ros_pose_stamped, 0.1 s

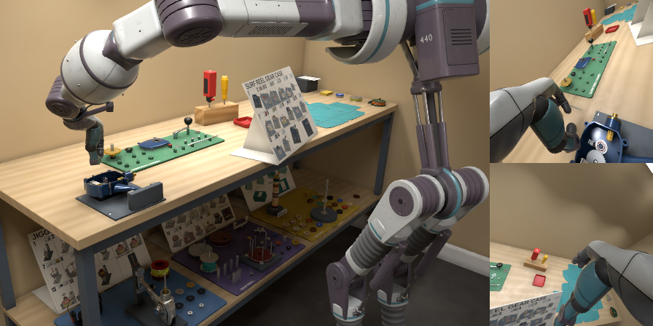R 597 67 567, 0 0 -100, 100 0 0, 119, tips 21 -14 152, 30 130 154, 6 130 155. L 375 813 86, -2 -10 -99, -96 28 -1, 13, tips 24 -34 134, 26 -80 135, 9 -54 93. Base. Camera -923 989 584, 83 -42 -37, -44 -90 3
right_pose: {position: {x: 0.5971, y: 0.0675, z: 0.5670}, orientation: {x: 0.708, y: 0.707, z: 0.001, w: 0.001}}
right_gripper: {position: 0.1190}
right_thumb: {thumb_x: 0.0213, thumb_y: -0.0136, thumb_z: 0.1519}
right_index: {index_x: 0.0299, index_y: 0.1296, index_z: 0.1536}
right_middle: {middle_x: 0.0058, middle_y: 0.1302, middle_z: 0.1545}
left_pose: {position: {x: 0.3745, y: 0.8133, z: 0.0861}, orientation: {x: 0.597, y: -0.800, z: 0.034, w: 0.039}}
left_gripper: {position: 0.0127}
left_thumb: {thumb_x: 0.0238, thumb_y: -0.0337, thumb_z: 0.1336}
left_index: {index_x: 0.0259, index_y: -0.0796, index_z: 0.1355}
left_middle: {middle_x: 0.0089, middle_y: -0.0541, middle_z: 0.0927}
base: {forward: 0.0000, left: 0.0000, turn_left: 0.000}

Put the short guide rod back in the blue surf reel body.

right_pose: {position: {x: 0.5972, y: 0.0676, z: 0.5667}, orientation: {x: 0.708, y: 0.707, z: 0.001, w: 0.001}}
right_thumb: {thumb_x: 0.0212, thumb_y: -0.0135, thumb_z: 0.1519}
left_pose: {position: {x: 0.3924, y: 0.8097, z: 0.0813}, orientation: {x: 0.545, y: -0.836, z: 0.033, w: 0.049}}
left_gripper: {position: 0.0088}
left_thumb: {thumb_x: 0.0238, thumb_y: -0.0341, thumb_z: 0.1331}
left_index: {index_x: 0.0262, index_y: -0.0778, index_z: 0.1355}
left_middle: {middle_x: 0.0089, middle_y: -0.0541, middle_z: 0.0928}
base: {forward: -0.0001, left: 0.0000, turn_left: 0.000}
